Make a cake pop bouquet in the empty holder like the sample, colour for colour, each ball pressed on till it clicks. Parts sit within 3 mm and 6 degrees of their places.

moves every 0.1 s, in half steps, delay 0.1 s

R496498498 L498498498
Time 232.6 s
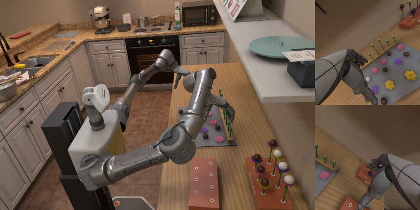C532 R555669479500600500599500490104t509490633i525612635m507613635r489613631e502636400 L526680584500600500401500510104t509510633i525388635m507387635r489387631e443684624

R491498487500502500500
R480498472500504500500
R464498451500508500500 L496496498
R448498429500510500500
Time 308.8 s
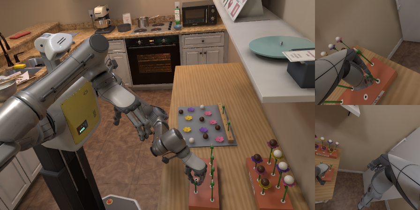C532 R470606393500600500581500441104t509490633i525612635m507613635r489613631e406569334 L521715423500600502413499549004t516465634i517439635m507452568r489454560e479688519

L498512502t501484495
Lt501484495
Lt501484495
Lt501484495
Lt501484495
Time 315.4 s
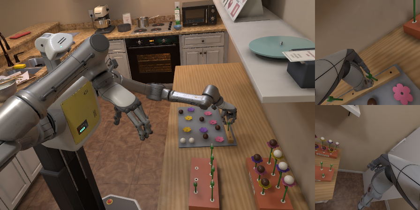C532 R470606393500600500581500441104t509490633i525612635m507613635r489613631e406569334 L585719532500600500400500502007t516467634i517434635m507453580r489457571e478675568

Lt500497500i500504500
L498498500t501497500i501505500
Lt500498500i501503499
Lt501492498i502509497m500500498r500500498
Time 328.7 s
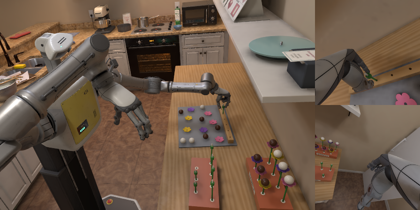C532 R470606393500600500581500441104t509490633i525612635m507613635r489613631e406569334 L588719577500600500401500485010t515470634i517434636m507453580r489457571e474670580

Lt501496500
Lt500496500i500505500
Lt500499500i500502499
Lt500494498i501508497m500500499r500500499
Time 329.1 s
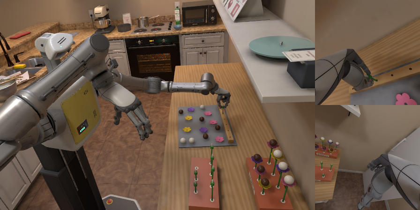C532 R470606393500600500581500441104t509490633i525612635m507613635r489613631e406569334 L588719577500600500401500485005t516467634i517438636m507453580r489457571e474670580

Lt501487496i502514495m500500497r500500497
Lt502482495i503516494
Lt501483495m500500496r500500497
Lt502483495i503516494m500500497r500500497
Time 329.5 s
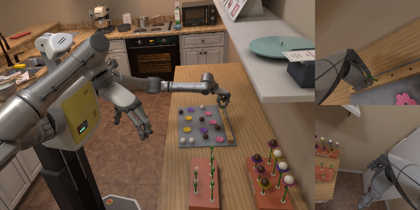C532 R470606393500600500581500441104t509490633i525612635m507613635r489613631e406569334 L588719577500600500401500485004t516467634i517440635m507453577r489456569e474670580

Lt501486496i502514495m500500497r500500497
Lt501491498i501509497m500500497r500500497
Lt500493498i500507498m500500497r500499497
Lt501492498m500500497r500499497
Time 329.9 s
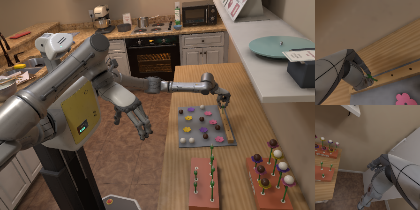C532 R470606393500600500581500441104t509490633i525612635m507613635r489613631e406569334 L588719577500600500401500485004t516467634i518440635m507453573r489456565e474670580

L496496500t501492498m500500497
Lt500492498m500499497r500499498
hold
hold
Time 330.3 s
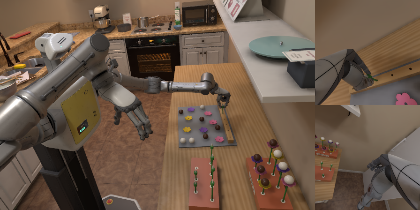C532 R470606393500600500581500441104t509490633i525612635m507613635r489613631e406569334 L588719577500600500401500485005t516467634i517439636m507452569r489455562e474670580

L496480500
L496464500
L498454500
L496454496
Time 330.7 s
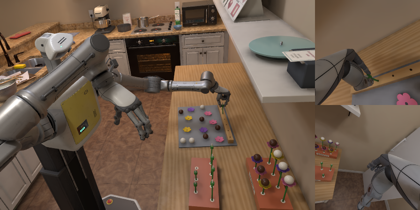C532 R470606393500600500581500441104t509490633i525612635m507613635r489613631e406569334 L588714577500600500401500485005t516467634i517439636m507452569r489455561e474668581

L491456487
L484460475500502500500e497488512
L474468454500506500500
L463474437500510500500t500491498i501509497r500499500
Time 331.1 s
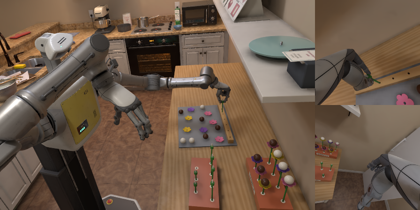C532 R470606393500600500581500441104t509490633i525612635m507613635r489613631e406569334 L586706574500600500401500486005t516467634i517439636m507452569r489455561e473666583

L457478422500512500500t501490497i502510496
L451480413500514502500t501488496i502512495m500499499r500499499
L448482407498514502500t501486496i503513495
L446484403498516500500t501484495i503515494
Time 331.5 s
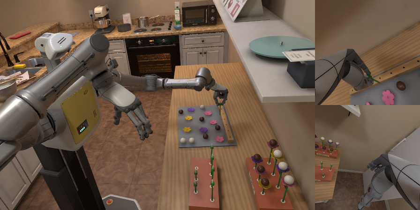C532 R470606393500600500581500441104t509490633i525612635m507613635r489613631e406569334 L577702556500600501400500495005t516466634i517440635m507451568r489454561e469669585

L444486401500518500500t501483495i502516494
L445486399500518502500t501483495
L444486401498518502500t501483495
L444484401498518502500t501484495
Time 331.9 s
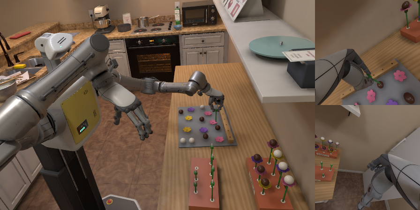C532 R470606393500600500581500441104t509490633i525612635m507613635r489613631e406569334 L566699535501600501400501508004t516466634i517440635m507451568r489453560e468674583

L444486401500518502500t501484495i503517493
L446486401500520502500t501484495
L447484399498520502500t501484495e519508468
L446484401498520500500t501484495
